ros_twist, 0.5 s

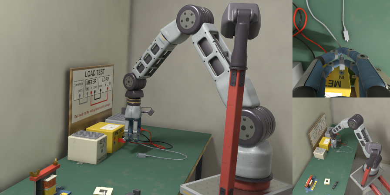R 817 114 74, -1 0 -100, -67 75 0, 0, tips 18 -3 146, 18 5 147, -18 13 146, -18 -10 146. Base. Camera -388 990 492, 78 -61 -16, -61 -79 6

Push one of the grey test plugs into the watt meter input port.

twist: {linear: {x: 0.019, y: 0.031, z: -0.036}, angular: {x: -0.01, y: 0.00, z: -0.18}}
gripper: {position: 0.000}
thumb: {thumb_x: 0.000, thumb_y: 0.000, thumb_z: 0.000}
index: {index_x: 0.000, index_y: 0.000, index_z: 0.000}
middle: {middle_x: 0.000, middle_y: 0.000, middle_z: 0.000}
ring: {ring_x: 0.000, ring_y: 0.000, ring_z: 0.000}
cmd_vel: {linear: {x: 0.000, y: 0.000}, angular: {z: 0.000}}
